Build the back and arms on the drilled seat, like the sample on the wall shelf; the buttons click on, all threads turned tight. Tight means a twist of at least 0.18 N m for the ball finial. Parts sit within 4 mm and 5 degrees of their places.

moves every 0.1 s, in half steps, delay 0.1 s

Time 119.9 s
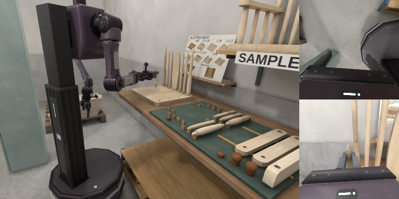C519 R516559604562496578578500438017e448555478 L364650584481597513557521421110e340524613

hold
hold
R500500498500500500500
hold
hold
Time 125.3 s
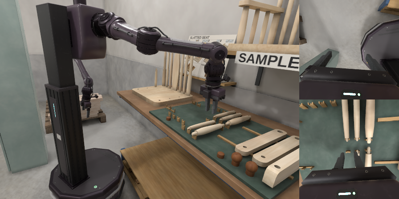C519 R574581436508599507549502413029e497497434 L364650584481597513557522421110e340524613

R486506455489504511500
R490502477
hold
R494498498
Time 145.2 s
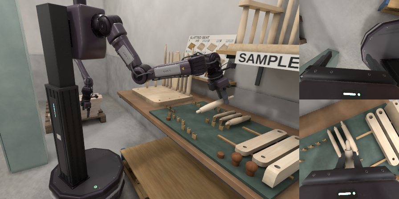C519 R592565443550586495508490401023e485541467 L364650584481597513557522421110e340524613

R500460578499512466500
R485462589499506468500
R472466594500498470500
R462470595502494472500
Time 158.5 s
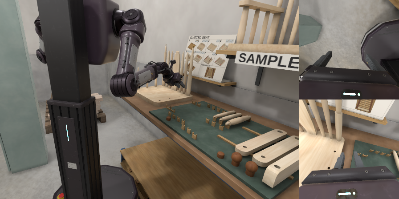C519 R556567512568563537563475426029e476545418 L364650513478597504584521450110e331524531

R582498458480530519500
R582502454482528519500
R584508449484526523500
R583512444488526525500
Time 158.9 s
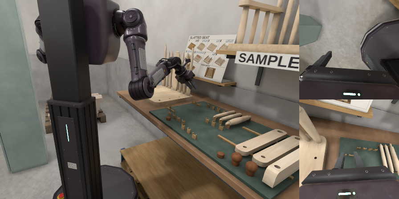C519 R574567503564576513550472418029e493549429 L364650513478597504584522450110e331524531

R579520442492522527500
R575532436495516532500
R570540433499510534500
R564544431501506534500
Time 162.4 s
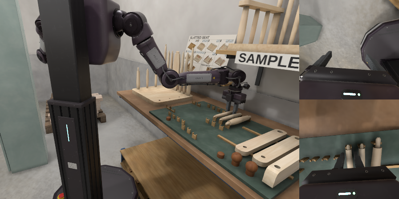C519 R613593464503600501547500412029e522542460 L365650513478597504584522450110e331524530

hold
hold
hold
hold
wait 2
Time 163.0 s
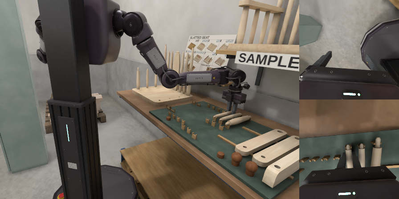C519 R613593464503600501547500412017e522542460 L365650513478597504584522450110e331524530

R496486500500498500500
R494468504
R485458511498496498500
R472458520496492494500
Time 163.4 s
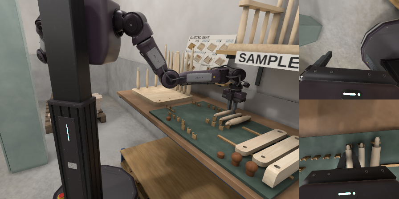C519 R612588464503600501548499412017e521543459 L365650513478597504584522450110e331524530

R459466533495486490500
R446472548491480487500
R437474559491478483500
R436470567498480478500
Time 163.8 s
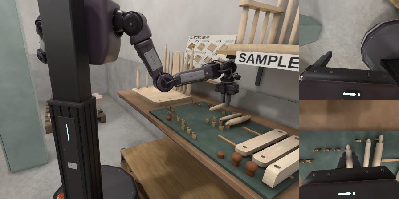C519 R603581473512599496558490419017e510549455 L364650513478597504584522450110e331524530

R444462572504486474500
R456456573510494471500
R468454570515498467500
R479454563519502467500
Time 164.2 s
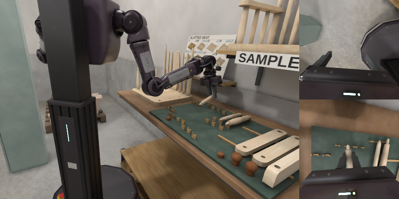C519 R592573489533594501561480424017e498553450 L364650513478597504584522450110e331524531

R487454557520506470500
R490456553520508472500
R486454553520506470500
R480452555520502470500
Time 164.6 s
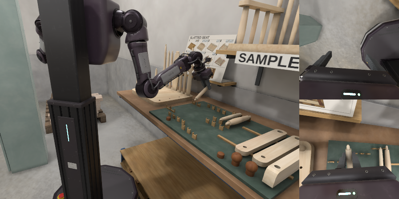C519 R589563502555583512553477418017e494553446 L364650513478597504584522450110e331524531

R469450558520498470500e503494466
R457450561520494470500e509490463
R445450562520490472500e505490462
R435450561520484476500e497492468
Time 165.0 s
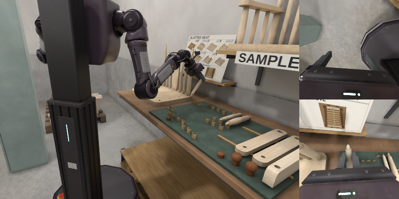C519 R581553516571565525549478416017e494552438 L364650513478597504584522450110e331524531

R427454560520480478500
R425460556520476479500
R430470547522476482500
R439476539526478482500
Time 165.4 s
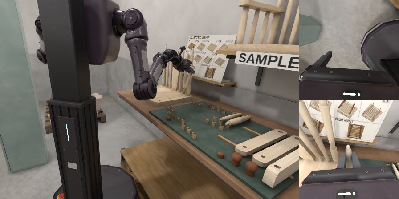C519 R566543529575548545559482421017e487551432 L364650513478597504584522450110e331524531

R449486530528482482500e458482448
R460498519530484482500e473474440
R471508508530484482500
R480514498531486484500
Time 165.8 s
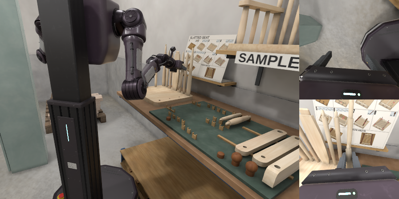C519 R556542535574526563567489426017e479546420 L364650513478597504584521450110e331524531

R486518495531490486500
R491520493529492486500
R496522496523494490500
R504526502517496493500
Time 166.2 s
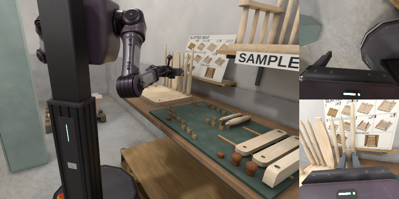C519 R553546534570504571571498430017e477542414 L364650513478597504584521450110e331524531

R509530509510498495500
R513530513
R513522511
R506510504500500500500
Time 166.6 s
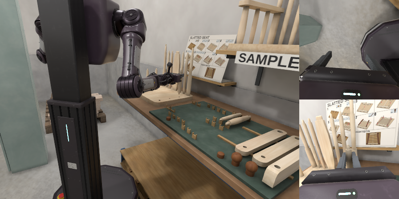C519 R555552536569497572572500431017e478545417 L364650513478597504584522450110e331524531

hold
hold
R500498496
hold
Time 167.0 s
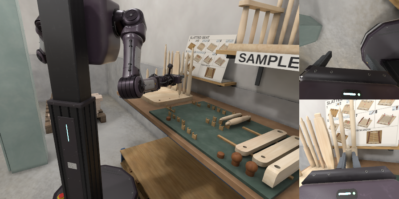C519 R555553537569497572572500431017e478545417 L364650513478597504584522450110e331524531

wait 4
R500500498
hold
hold
hold
R500500498
R500506500
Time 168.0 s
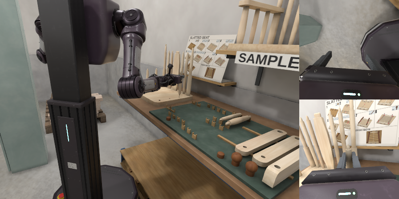C519 R556553537569497572572500431017e478545417 L364650513478597504584522450110e331524531

R500510500502500498500
R498510500
R498510500
R500510498
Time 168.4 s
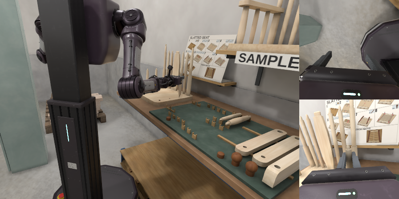C519 R556556537569496572572500431017e478545418 L364650513478597504584522450110e331524531

R500510498
R500510498
R500510498
R500510498
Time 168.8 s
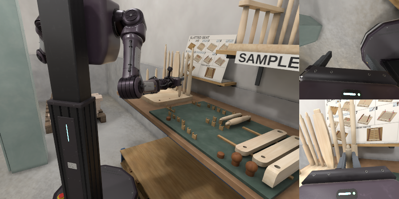C519 R556558537569496572572500431017e478546419 L364650513478597504584521450110e331524531

R500510498
R500508498
hold
hold
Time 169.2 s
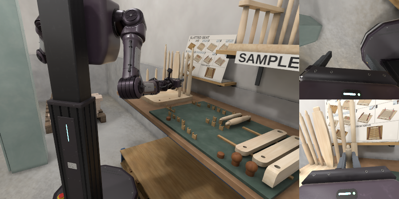C519 R555559537569495572572500431017e478546419 L364650513478597505584521450110e331524531

R500500498500500500500
hold
hold
hold
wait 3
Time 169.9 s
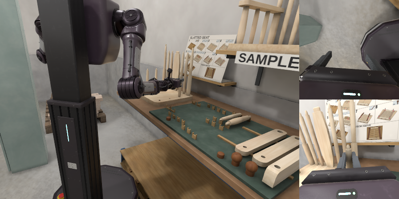C519 R555559537569495572572500431017e478546419 L364650513478597504584521450110e331524531

hold
R500498498500500500512
hold
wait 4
R496500494
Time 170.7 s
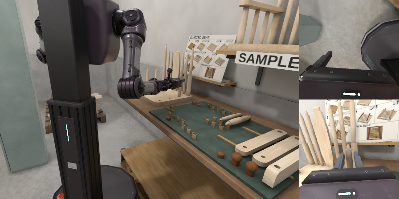C519 R556559537569495572572500431029e478546419 L364650513478597504584522450110e331524531

R485500481500500502500
R471498466
R463496455
R466494453498502500500
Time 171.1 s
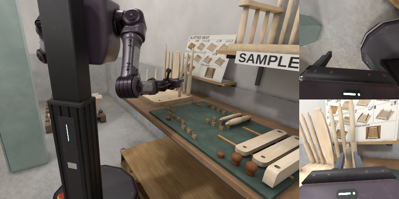C519 R551559532569496572572500431029e473542413 L364650513478597504584522450110e331524531

R477496462494504504500
R494498471491506507500
R510504481485508511500
R521506486481512515500
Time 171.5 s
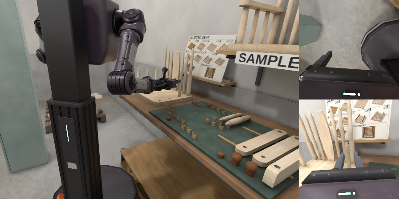C519 R547559525571503570570499429029e469538409 L364650513478597504584521450110e331524531

R529508486478514518500
R533510485476516520500
R533510483474518522500
R534508481476518524500
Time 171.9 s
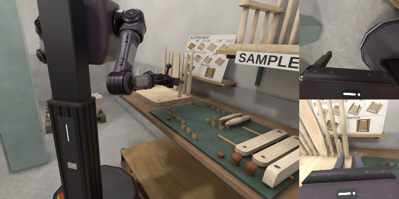C519 R554561522577525559562495422029e469541413 L364650513478597504584521450110e331524531

R536508479478518524500
R538508475480518526500
R540508475482518529500
R544508471482518529500
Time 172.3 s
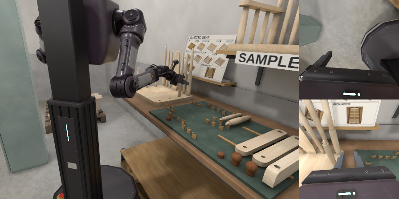C519 R562563517576548543552493415029e473547421 L364650513478597504584521450110e331524531

R549506470484518529500
R551504466488518529500
R557506462489518531500
R562508457489516531500
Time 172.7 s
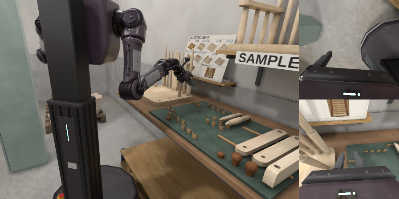C519 R573564511568568527542494409029e480552434 L364650513478597504584522450110e331524531

R566514447489512531500
R571522437491506531500
R572530431494500526500
R568534429494494520500
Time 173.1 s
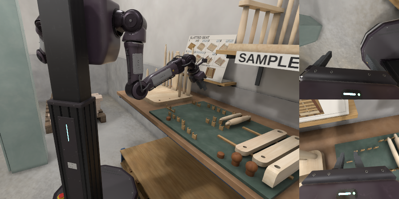C519 R588568499551584518536497407029e484555459 L364650513478597504584522450110e331524530

R564536425493488515500
R562536423493486515500
R561534419492490519500
R559528416488492523500
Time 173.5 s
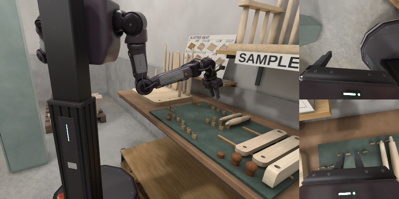C519 R602577483537591518545499411029e497552470 L364650513478597504584522450110e331524530

R555522412486494527500
R549518412486498529500
R541512419486500529500
R531506432486502525500
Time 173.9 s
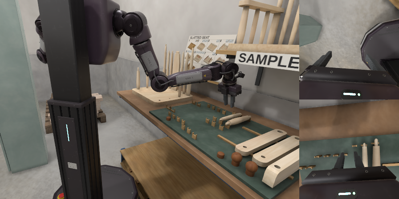C519 R614582464517598509548500412029e518544461 L365650513478597505584522450110e331524530

R520500449488502519500
R511498467491502513500
R505498484
R500498494500500502500
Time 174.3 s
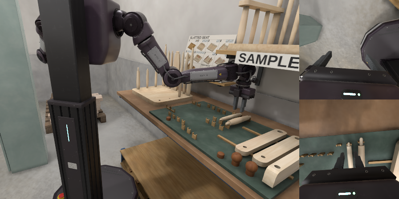C519 R618583455503600502547500412029e527538456 L365650513478597504584522450110e331524531

hold
hold
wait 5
R496498500
hold
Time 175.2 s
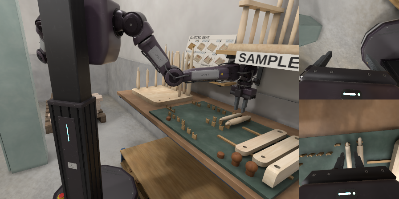C519 R618583455503600502547501412029e527538456 L365650513478597504584522450110e331524531

hold
R496500500
R494510502
R494522504498500498500
R494530504
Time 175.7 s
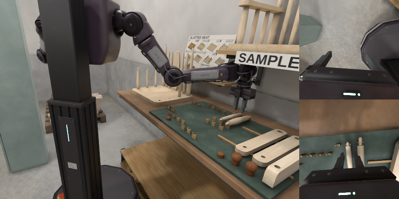C519 R617585455503600502547500412029e526539456 L365650513478597504584522450110e331524531

R496532502
R498526500
R498520500
R498510498
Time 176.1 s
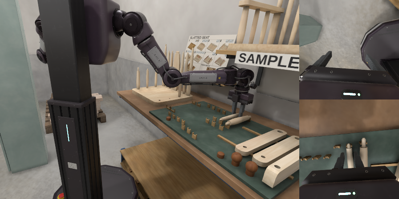C519 R617591456503600501547500412029e525540456 L365650513478597504584522450110e331524531

R498502498
hold
hold
R496498500500500500471
hold
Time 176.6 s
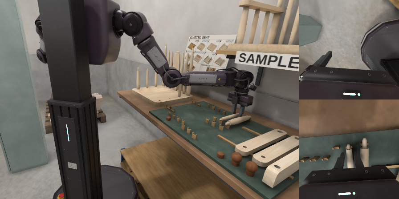C519 R617593455503600501547499412029e525540456 L365650513478597504584522450110e331524531

hold
hold
R498498502
hold
R498486502
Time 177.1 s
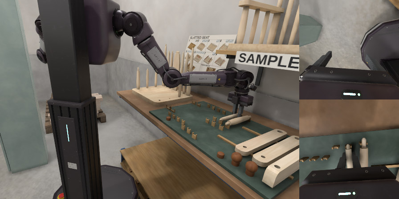C519 R617593455503600501547499412017e525540456 L365650513478597505584522450110e331524531

R498466504
R502454506496498496500
R503456508493498493500
R507468513487498491500
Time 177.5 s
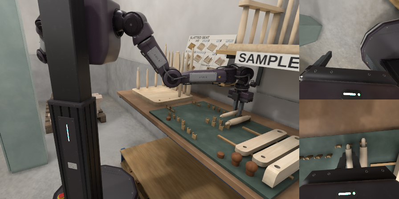C519 R617586457505600499548497412017e524540456 L364650513478597504584522450110e331524530

R513480519481496486500
R514482529479494480500
R509478541480494472500
R498472548486494469500
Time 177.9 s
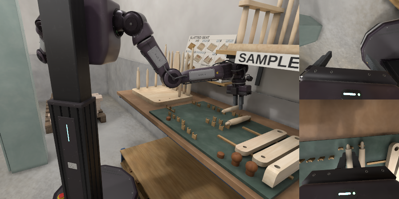C519 R620581462518597485549478416017e522542452 L365650513478597504584522450110e331524531

R488466555493492465500
R481460561499490464500
R475458562503490464500
R471456562507490466500
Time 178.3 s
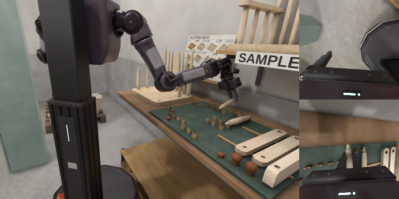C519 R618574475544588482546461420017e514546445 L364650513478597504584522450110e331524531

R467456562509488467500
R459454563511486467500
R451454564513484469500
R441456562516482471500e471498456
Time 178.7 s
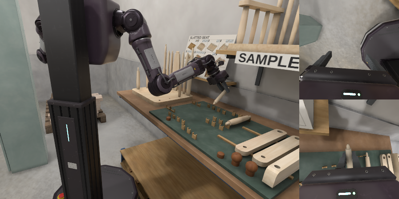C519 R610564489566575493543455421017e508546434 L365650513478597504584522450110e331524530

R431458563520482474500
R423462562522480478500
R417464558524480482500
R410468553527480486500
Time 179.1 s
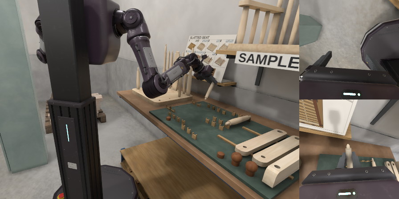C519 R595555503578561514546459421017e501545424 L364650513478597504584522450110e331524531

R406472549529480488500
R406476543529480488500
R409478539531480488500
R411482535531480488500e445482460
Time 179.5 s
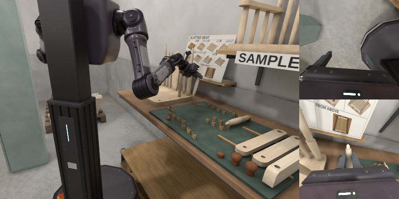C519 R574550514579548538554471421017e488543416 L364650513478597504584522450110e331524531

R415486529531480488500e451474458
R420490522531482488500e453470456
R424494516531482488500
R427496510531484488500
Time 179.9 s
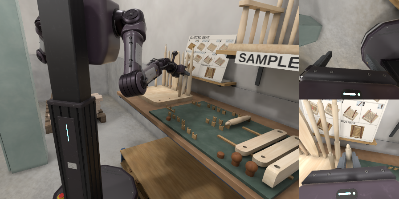C519 R556547520576530558563485424017e477537407 L364650513478597504584522450110e331524531

R429498506531484486500
R435500505531484486500
R442502503529486490500
R455506506523490492500
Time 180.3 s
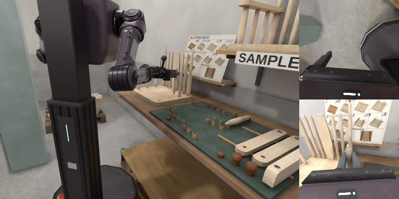C519 R541547522570508571571495430017e471531401 L364650513478597504584521450110e331524531

R473514510517494493500
R491522513512496497500
R507528517506496498500
R511522513
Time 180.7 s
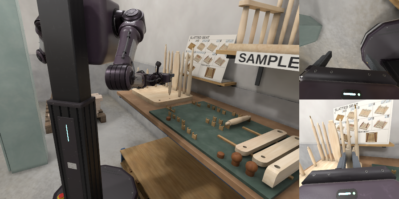C519 R536551525567497574574500433017e471533404 L364650513478597504584521450110e331524531

R506510504
hold
hold
hold
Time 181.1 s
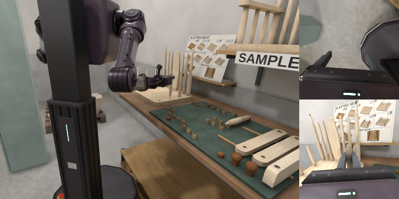C519 R537553526567497574574500433017e471534404 L364650513478597504584521450110e331524531

hold
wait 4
R502500496
hold
hold
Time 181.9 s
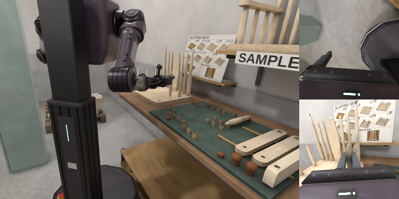C519 R537553526567497574574500433017e471534404 L364650513478597504584521450110e331524531

hold
R500502498
R500506500
R500510500
R500510500
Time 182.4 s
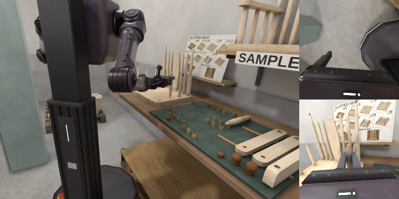C519 R537555526567497574574500433017e471535405 L364650513478597504584521450110e331524531

R500510500
R500510498
R500510498
R500510498
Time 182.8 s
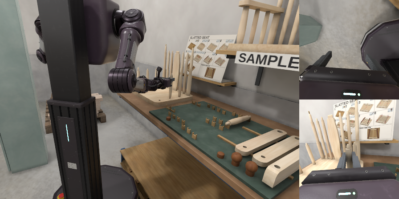C519 R537557526567497574574500433017e471535405 L364650513478597504584521450110e331524531

R500510498
R500510498
R500510498
R500510498
